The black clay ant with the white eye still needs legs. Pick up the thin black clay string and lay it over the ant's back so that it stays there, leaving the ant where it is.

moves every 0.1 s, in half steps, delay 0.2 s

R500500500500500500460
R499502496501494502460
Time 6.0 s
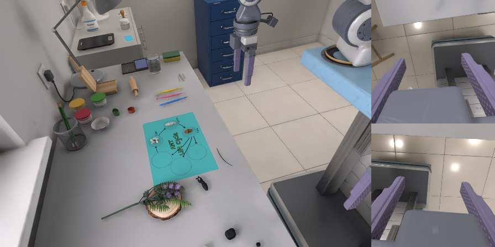C544 R536605411500600500477500597080e584487408 L566601286500600500477500597080e612485308

R495504489499484502460
R490510478497472505470
R482516468496460507500
R478520459496454509500
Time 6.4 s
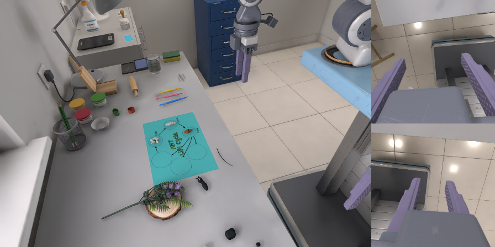C544 R535606410499600500473500596020e584487408 L566602286500600500477500597080e612485308

R474522453496450509500
R473524449494450510500
R473526448494450510500
R473528448492450509500
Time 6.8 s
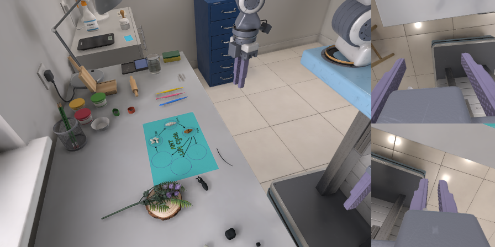C544 R532609404495600497450500586014e581488406 L566602286500600500477500597080e612485308

R473528449492450509500
R474528451491450507500
R476530451491450507500
R476530451491450507500
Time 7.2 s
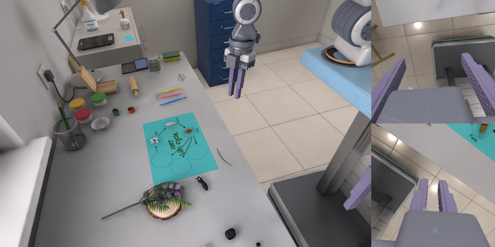C544 R527614395492599491428500569014e575490404 L566602286500600500477500597080e612485308

R476532453491450507500
R477532455491450507500
R477534455489450505500
R477536455488450503500
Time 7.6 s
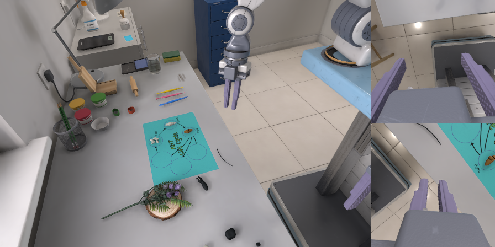C544 R524619388492598485412500547014e569493402 L566602286500600500477500597080e612485308

R477536457488450503500
R478538459490450503500
R480540458490450503500
R480542460490450501500
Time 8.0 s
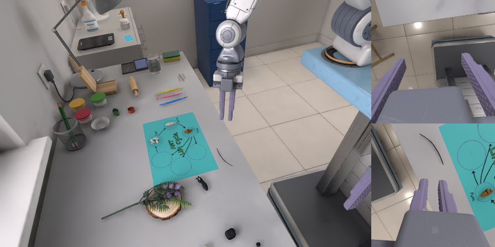C544 R520624381495597477402500521014e561498400 L566602286500600500477500597080e612485308

R481544462488450501500
R482544468487450499500
R485544471489450499500
R489540476489450499500
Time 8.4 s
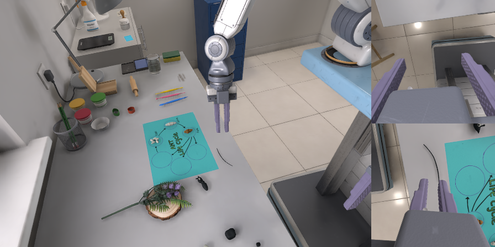C544 R517631374502596471400500493014e553506398 L566602286500600500477500597080e612485308

R493534481489450497500
R495526489491456496500
R496518495493466498500
R498512499496478499500
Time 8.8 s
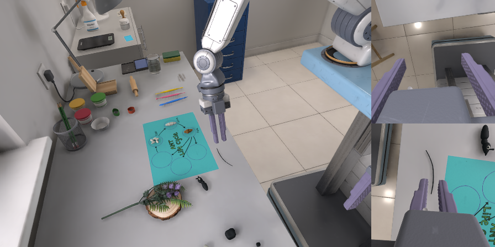C544 R515637370512594468406500466014e545514396 L566602286500600500477500597080e612485308

R499506498
hold
R500500500500498500500
R500500500
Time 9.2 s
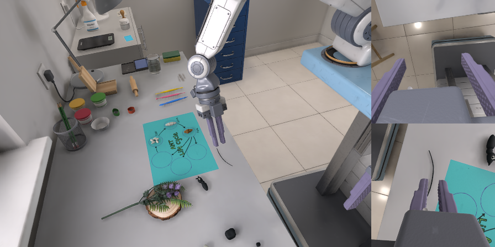C544 R514639370517593467411500454014e542518396 L566602286500600500477500597080e612485308

hold
R501504498
R507516488
R512532476500498500500
R517546470
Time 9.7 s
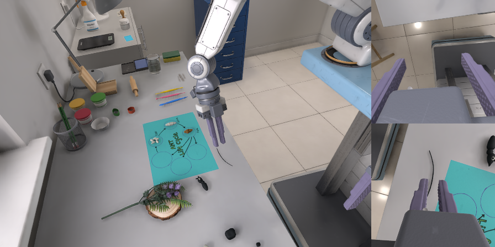C544 R514640370517593467411500454014e542518396 L566602286500600500477500597080e612485308

R515554471
R511552480
R507546488
R505534495
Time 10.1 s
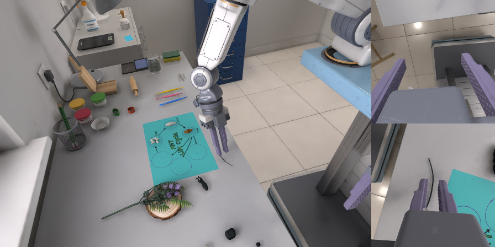C544 R517647365518593467412500453014e540522393 L566602286500600500477500597080e612485308

R501522498
R500512500
hold
hold
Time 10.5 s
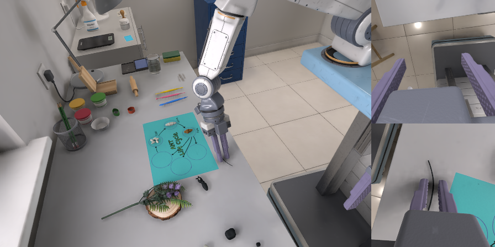C544 R517652364517593467412500453014e538527391 L566602286500600500477500597080e612485308

hold
R500502500
R500500500500500500497
hold
R500500500500500500497
hold
R500500500500500500497
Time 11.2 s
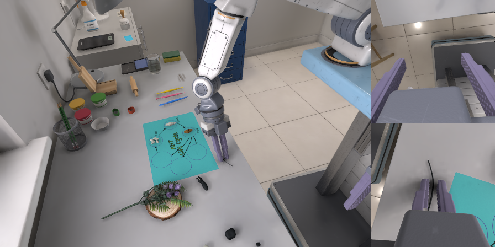C544 R517652364517593467412500453011e537527391 L566602286500600500477500597080e612485308

hold
R500500500500500500506
hold
hold
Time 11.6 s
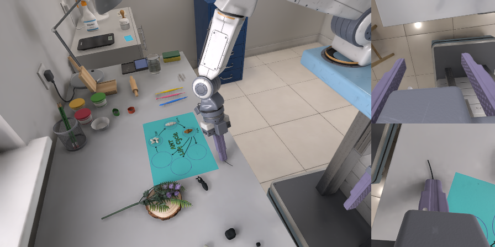C544 R517652364517593467412500453000e537527391 L566602286500600500477500597080e612485308

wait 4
R500492500
R499482498500502500500
R499470496500510500500
R494464493502520501500
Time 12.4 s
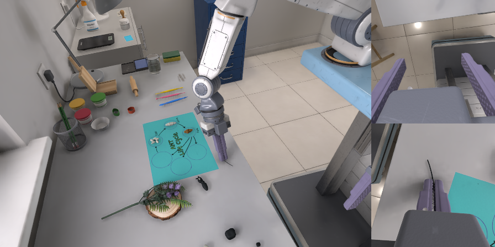C544 R517652364517593467412500453002e538527391 L566602286500600500477500597080e612485308

R491460490502532501500
R487460485502542501500
R482462480502548501500
R479466477504548501500
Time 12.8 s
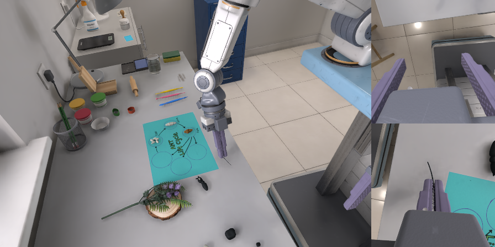C544 R516646363513593466407500463002e540522391 L566602286500600500477500597080e612485308

R475470472504548501500
R475476470504548499500
R470482467504550499500
R469486465504550499500
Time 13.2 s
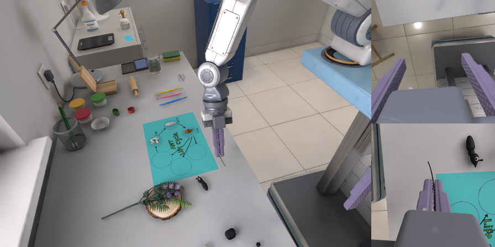C544 R513641359503594466401500489002e544517390 L566602286500600500477500597080e612485308

R467490466504550501500
R469492465504550501500
R469496465502550499500
R469498463502550499500
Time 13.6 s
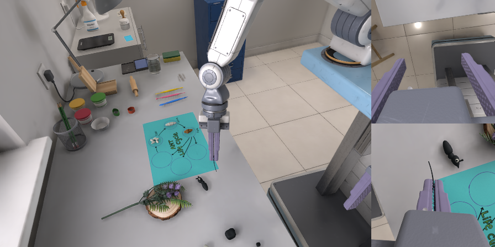C544 R508639354495595469401500517002e547515386 L566602286500600500477500597080e612485308

R467502466502548499500
R467504466504548499500
R470506467504550499500
R470506469503550497500
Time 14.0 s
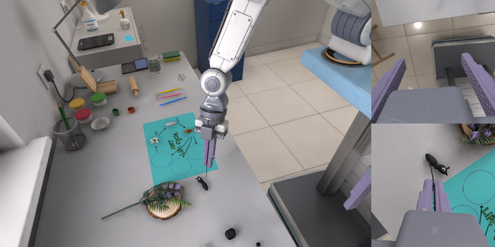C544 R503638348487595473410500543002e548516381 L566602286500600500477500597080e612485308

R473506472503550497500
R477506477501550498500
R481506483501550498500
R484504486501550498500
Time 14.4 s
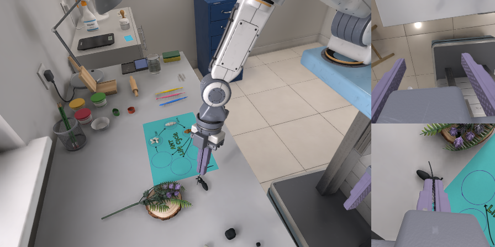C544 R498639344482596479424500565002e548518376 L566602286500600500477500597080e612485308

R489502491501542498500
R492502494502532499500
R497502497502520499500
hold
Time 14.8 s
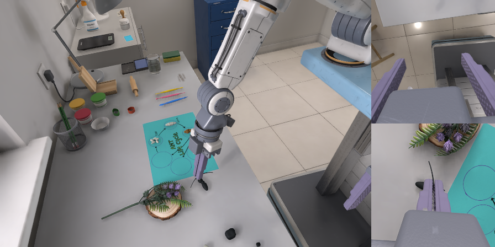C544 R496640341479597485443500582002e549520373 L566602286500600500477500597080e612485308

hold
R500500500500502500500
hold
hold
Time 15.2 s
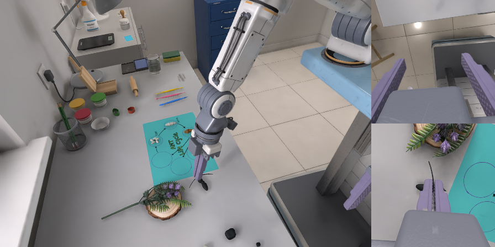C544 R496640341478597487449500586002e549521371 L566602286500600500477500597080e612485308

hold
R501510502
R501520502
R501534502
R500540500
R502540499
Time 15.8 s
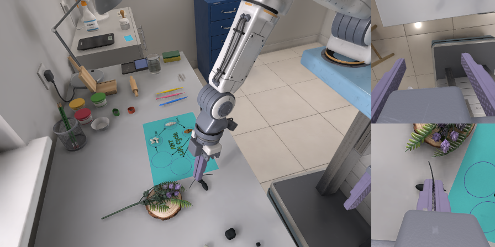C544 R496642341478597487449500586002e548522371 L566602286500600500477500597080e612485308

R502534499
R500524500
R500516500
R500510500
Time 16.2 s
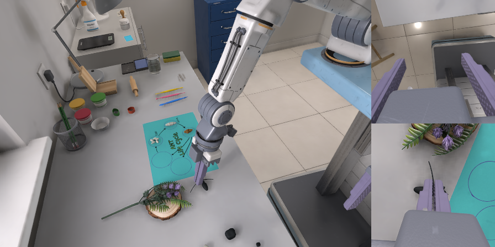C544 R496648341478597487449500586002e546526370 L566602286500600500477500597080e612485308

hold
R500502500
hold
hold
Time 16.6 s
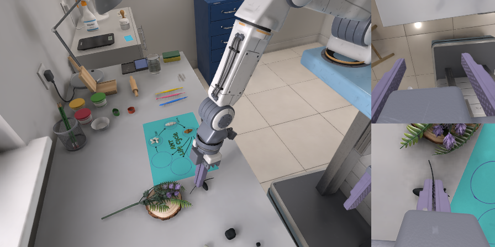C544 R496650341478597487449500586002e545527370 L566602286500600500477500597080e612485308

R500500500500500500507
hold
hold
hold
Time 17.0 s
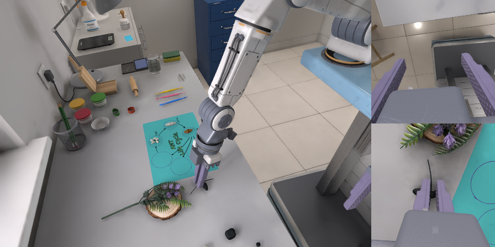C544 R496650341478597487449500586008e545528370 L566602286500600500477500597080e612485308

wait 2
R500496500
R500492500
R500488500
R500486500
R500482500
R500476500
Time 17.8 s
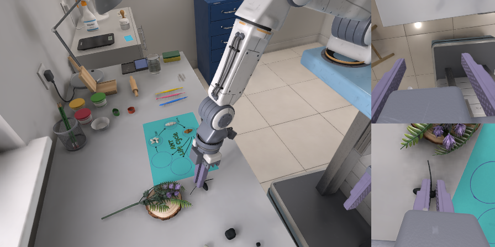C544 R496649341478597487449500586008e546527370 L566602286500600500477500597080e612485308

R500464500
R500452500
R500434500
R500422500
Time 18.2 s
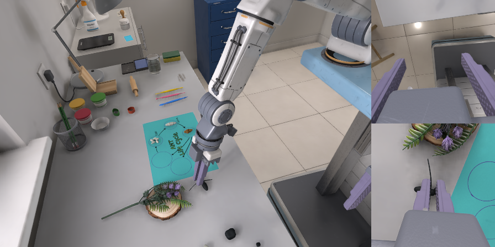C544 R496646341478597487449500586008e547524370 L566602286500600500477500597080e612485308

R500420500
R500428500
R500448500
R500464500
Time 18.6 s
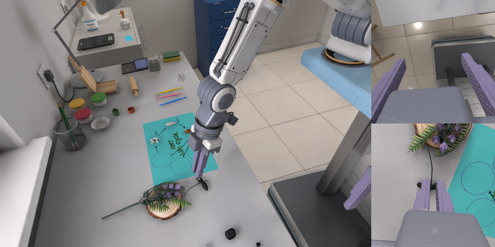C544 R496634341478597487449500586008e551517373 L566602286500600500477500597080e612485308

hold
R500490500
hold
hold
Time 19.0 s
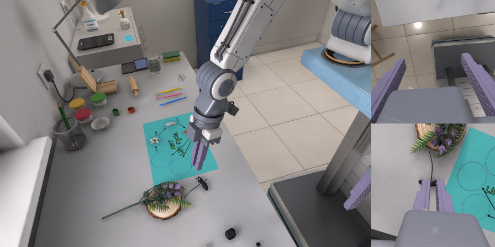C544 R496627341478597487449500586008e554513374 L566602286500600500477500597080e612485308

hold
R500500500500500500540
R500500500500500500540
R500500500500500500540
R500500500500500500539
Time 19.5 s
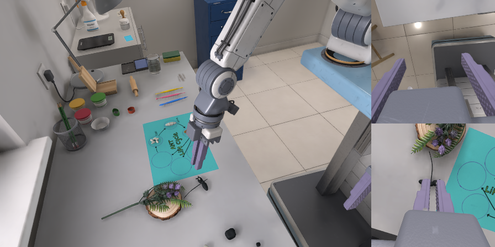C544 R496627341478597487449500586010e554512374 L566602286500600500477500597080e612485308

hold
hold
hold
hold
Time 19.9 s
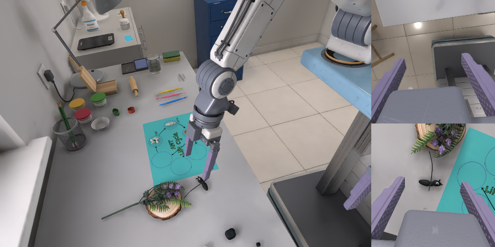C544 R496627341478597487449500586080e554512374 L566602286500600500477500597080e612485308

R497514497500496500460
R492530494500494500460
R487552491500490500460
R482566488500488500467
R481578485500486500500
R479580483500486500500
